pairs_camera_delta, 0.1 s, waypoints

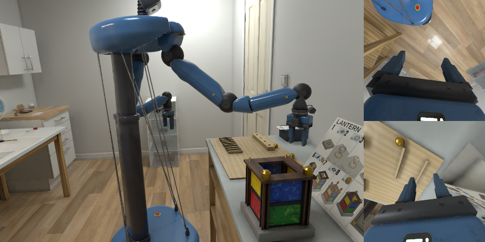R 519 93 1095, 4 97 24, 66 15 -73, 46. L -99 40 1824, 5 97 24, -51 -18 84, 94. Base. Camera 512, -5 -97 -24

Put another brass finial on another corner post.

R: position x=+14 y=+12 z=+48 rotation rx=-0.6 ry=-16.6 rz=-4.4 | L: position x=+1 y=+0 z=+0 | base forward=+0 left=+0 turn_left=+0.0
